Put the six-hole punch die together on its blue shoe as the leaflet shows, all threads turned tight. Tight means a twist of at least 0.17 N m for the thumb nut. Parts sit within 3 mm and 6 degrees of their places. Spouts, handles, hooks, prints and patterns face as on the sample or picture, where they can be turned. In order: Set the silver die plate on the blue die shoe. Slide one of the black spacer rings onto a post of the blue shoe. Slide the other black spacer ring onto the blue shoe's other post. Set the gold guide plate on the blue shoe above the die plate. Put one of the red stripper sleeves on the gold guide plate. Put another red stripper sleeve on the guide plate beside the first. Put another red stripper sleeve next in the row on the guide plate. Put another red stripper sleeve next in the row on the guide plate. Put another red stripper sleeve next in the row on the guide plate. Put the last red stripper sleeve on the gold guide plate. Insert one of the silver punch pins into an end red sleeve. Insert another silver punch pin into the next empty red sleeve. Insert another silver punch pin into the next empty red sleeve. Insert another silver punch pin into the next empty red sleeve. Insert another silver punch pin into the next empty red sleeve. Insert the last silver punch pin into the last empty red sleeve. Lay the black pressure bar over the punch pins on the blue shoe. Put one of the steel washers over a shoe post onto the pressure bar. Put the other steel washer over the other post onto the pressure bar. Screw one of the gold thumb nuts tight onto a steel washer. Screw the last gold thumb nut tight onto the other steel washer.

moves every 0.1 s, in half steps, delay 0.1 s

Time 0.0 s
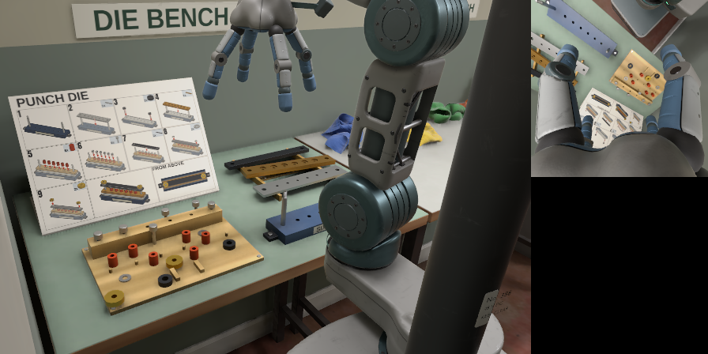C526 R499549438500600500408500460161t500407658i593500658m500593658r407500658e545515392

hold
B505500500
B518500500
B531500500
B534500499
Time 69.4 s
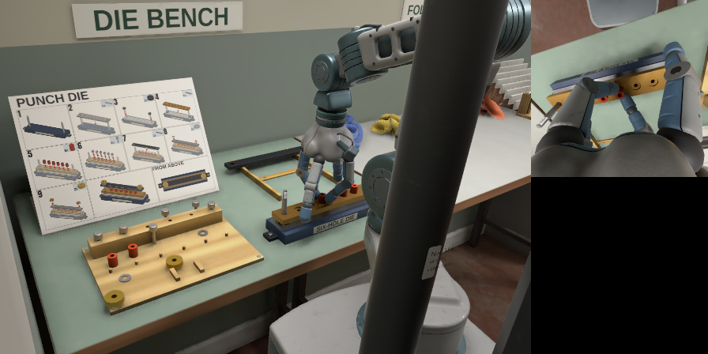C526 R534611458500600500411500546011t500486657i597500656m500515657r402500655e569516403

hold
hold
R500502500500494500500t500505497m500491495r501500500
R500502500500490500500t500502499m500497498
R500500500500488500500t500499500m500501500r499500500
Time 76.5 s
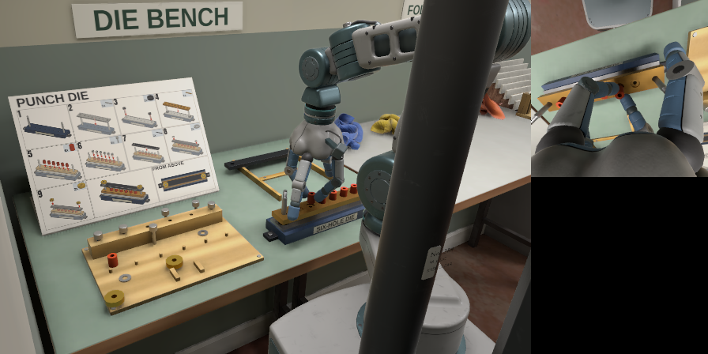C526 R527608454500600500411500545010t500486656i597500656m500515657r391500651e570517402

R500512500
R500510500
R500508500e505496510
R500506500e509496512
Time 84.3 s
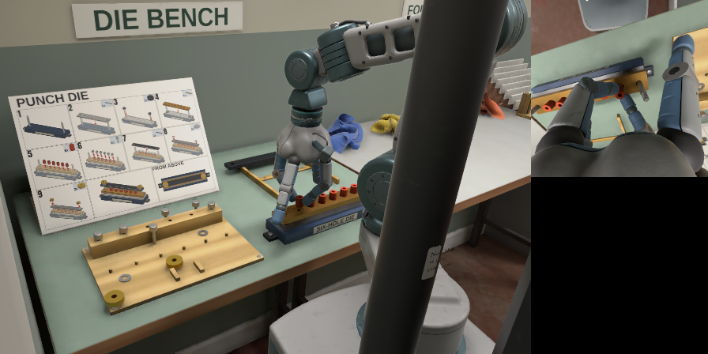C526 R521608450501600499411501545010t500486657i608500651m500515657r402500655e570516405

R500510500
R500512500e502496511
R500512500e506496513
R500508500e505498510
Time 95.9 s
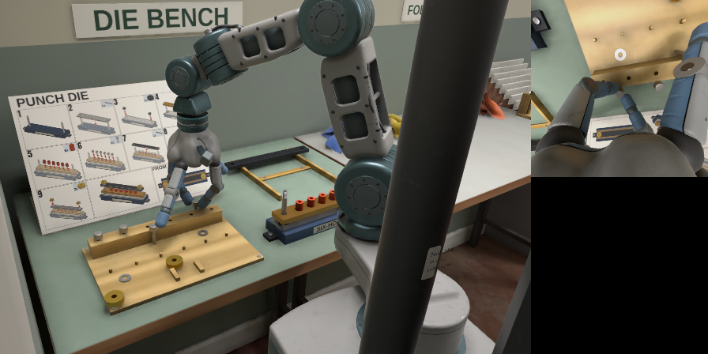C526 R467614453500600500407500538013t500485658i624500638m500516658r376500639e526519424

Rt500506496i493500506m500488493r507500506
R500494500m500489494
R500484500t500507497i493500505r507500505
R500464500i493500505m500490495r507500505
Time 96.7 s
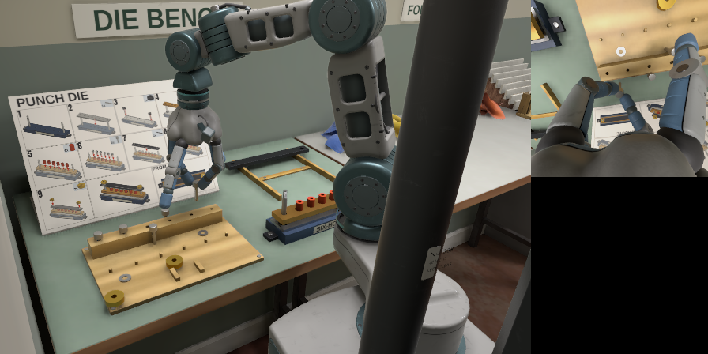C526 R468601453500600500407500538010t500485657i609500650m500515656r391500650e530517422

R596470516500504500500i494500504r506500504
R620476521498504499500
R632480523498504499500i496500502r504500502
R636486524499504497500i500500499r500500499e601496475
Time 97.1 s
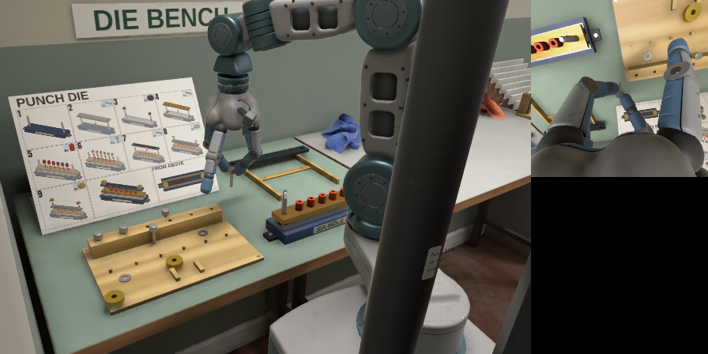C526 R489595457500600500408500540010t500485657i603500654m500515657r397500654e546515419

R639488523501504498500
R640492524501504498500i498500501r502500501
R639496523498506499500i495500502r505500502
R634502524
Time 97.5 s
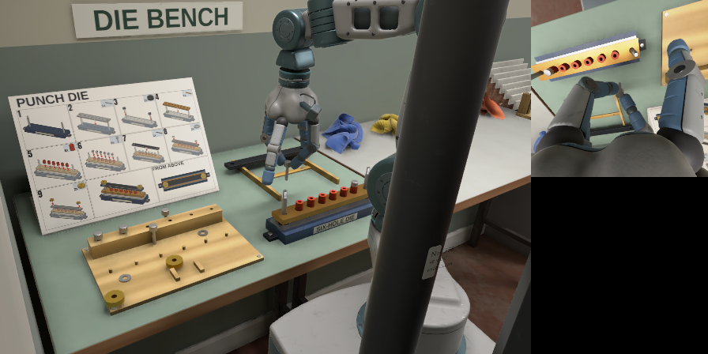C526 R518593461500600500409499542010t500485657i601500654m500515656r399500654e566515412

R632506525501504498500
R610512519501504498500
R578520514
R544520508
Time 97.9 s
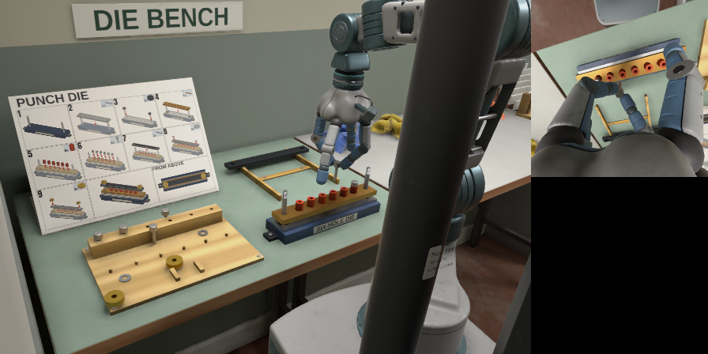C526 R543595466499600500411499545010t500485657i597500656m500515656r403500656e577515404

R518514504
R504508501
R497504501501502498500
hold
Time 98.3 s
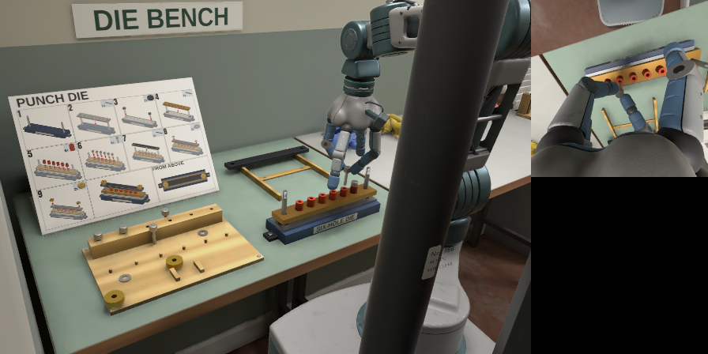C526 R547598466500600500411500545010t500485657i597500656m500515656r403500656e578515404

hold
hold
R500504500
R500510500
R500512500
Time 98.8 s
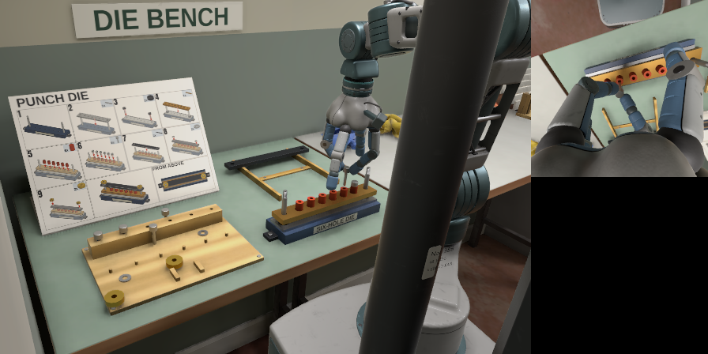C526 R546598466500600500411500546010t500485657i597500656m500515656r403500656e578515404

R500512500
R501518498
R500524500
R500530500
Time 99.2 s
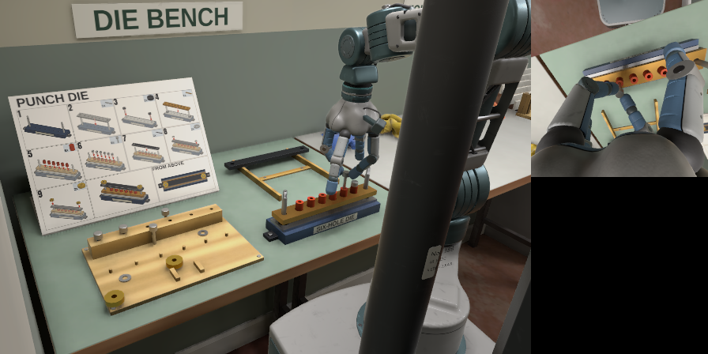C526 R546601466500600500411500546010t500485657i597500656m500515656r403500656e577515405

R500532500
R500526500
R500516500
R500508500
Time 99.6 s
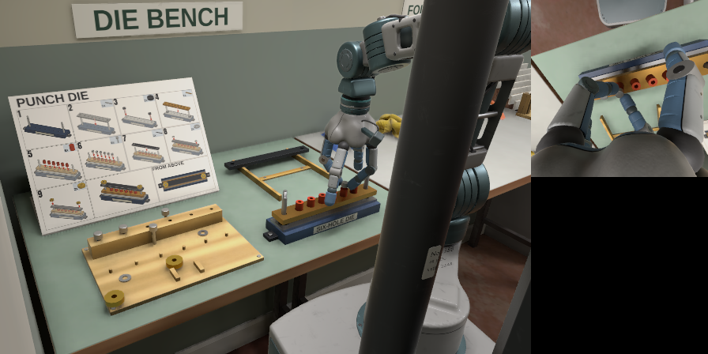C526 R546607466500600500411501546010t500485657i597500656m500515656r403500656e576515407

hold
hold
R500500500500494500500t500504499m500495498
R500500500500490500500t500499500m500499500
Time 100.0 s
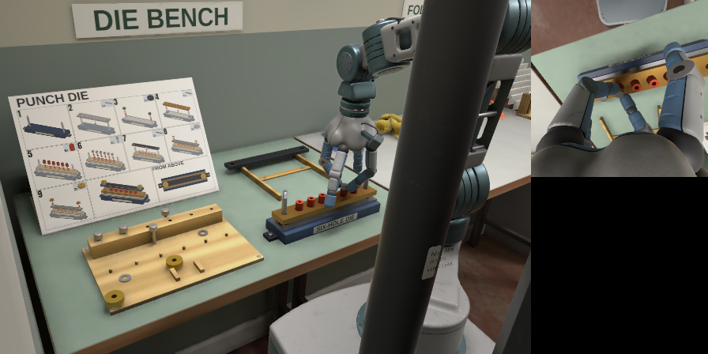C526 R546608466500600500411500546010t500485657i597500656m500515656r403500656e576515407

R500502500500488500500t500498500m500502500
R500500500500488500500t500497500m500503500
R500490500500492500500
R498478499i502500499r498500499
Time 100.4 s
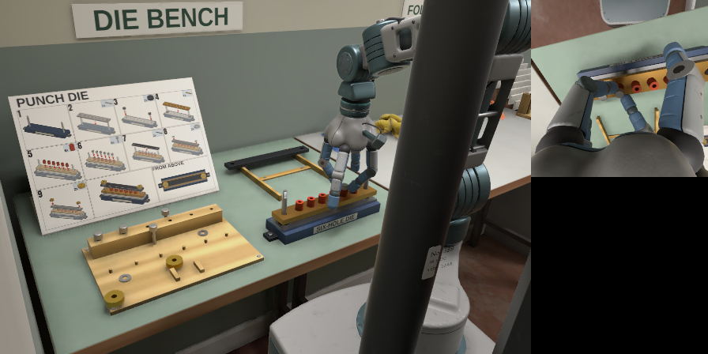C526 R546608466500600500408500539015t500483657i597500656m500517657r403500656e576515407

R490468498t500499500i512500494m500501500r488500494
R472464494t500499500i515500492m500501500r482500490
R437472485t500499500i518500489m500501500r485500491
R405482476t500499500i516500489m500501500r486500490
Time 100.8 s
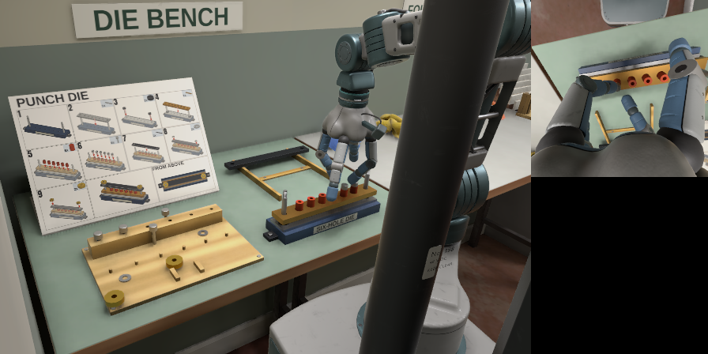C526 R544602466500600500407500538018t500481657i606500651m500518657r393500651e577515406

R379490470i512500491r489500491
R367494466
R362500464
R361504466i502500498r498500498
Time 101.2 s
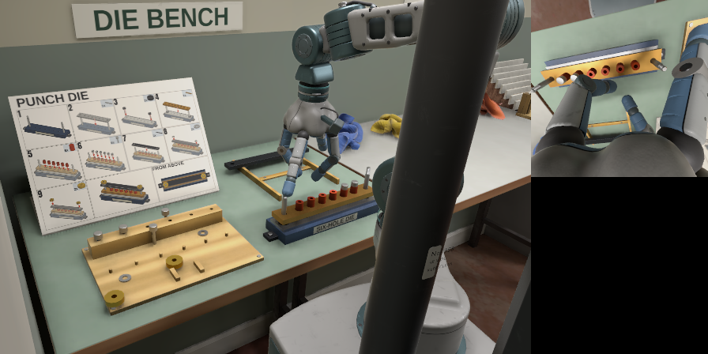C526 R521599460501600500407501538020t500481657i622500640m500519657r378500640e569515410

R363506467
R363506467e411502533
R363510467
R363514467
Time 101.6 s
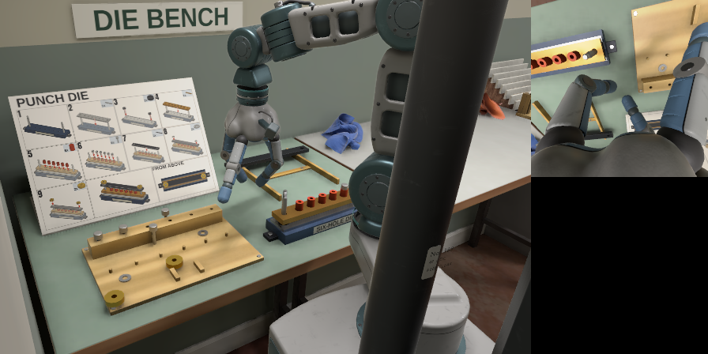C526 R492600453501600500407501538020t500481657i624500638m500519657r376500638e550515417

R363518467
R369520467
R394524474
R423530483
